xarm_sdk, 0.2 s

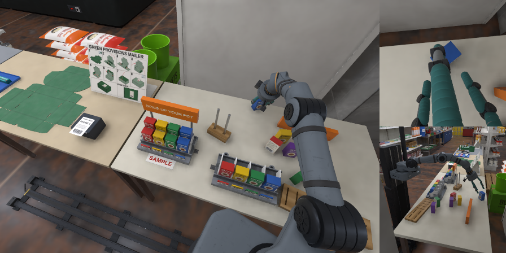R 825 231 106, 51 15 -85, 70 -65 31, 72. Base. Camera 2 207 814, 50 31 -81, 52 -85 0
arm.set_servo_cartesian([825.4, 231.4, 106.3, 159.9, -25.8, 56.2])
arm.set_gripper_position(481)
base.move(0.0, 0.0, 0.0)

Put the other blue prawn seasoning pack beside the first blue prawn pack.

arm.set_servo_cartesian([832.7, 234.1, 96.3, 160.1, -25.9, 55.4])
base.move(0.0, -0.1, 0.0)
